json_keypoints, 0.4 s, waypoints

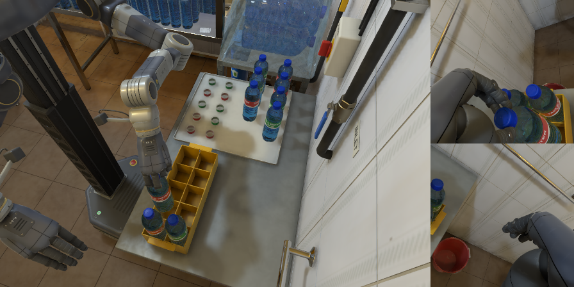R 400 -431 358, 0 0 -100, 100 0 0, 96, tips 15 -12 123, 21 106 124, 4 106 125, -13 107 122, -28 104 102. L 487 -193 299, -1 0 -100, -60 80 0, 21, tips 14 -29 124, 24 -64 125, 5 -65 125, -10 -43 56, -22 -42 51. Base. Camera 790 -457 995, -23 51 -83, 92 40 -1
{"right": {"points": [400.3, -431.1, 477.6, 342.0, -430.8, 357.8, 458.0, -430.8, 357.5], "thumb": [14.9, -12.0, 123.1], "index": [21.1, 105.6, 124.2], "middle": [3.9, 106.3, 125.3], "ring": [-12.5, 106.7, 121.6], "little": [-28.1, 104.4, 102.2]}, "left": {"points": [487.6, -192.4, 419.2, 474.5, -176.4, 299.2, 499.3, -209.5, 299.2], "thumb": [14.4, -28.5, 124.0], "index": [23.9, -64.2, 125.4], "middle": [5.3, -65.4, 125.3], "ring": [-9.7, -42.6, 55.6], "little": [-21.9, -41.5, 50.9]}, "base": [0.0, 0.0, 0.000]}

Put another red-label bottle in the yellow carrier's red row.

{"right": {"points": [400.1, -430.8, 477.7, 341.9, -430.6, 357.8, 457.9, -430.6, 357.7]}, "left": {"points": [486.4, -194.6, 373.3, 478.0, -184.7, 253.3, 493.6, -205.5, 253.3], "thumb": [17.1, -60.5, 111.0], "index": [21.3, -47.5, 119.5], "middle": [5.1, -48.6, 118.2], "ring": [-9.9, -42.0, 56.0], "little": [-21.5, -41.4, 51.4]}, "base": [0.0, -0.1, 0.000]}
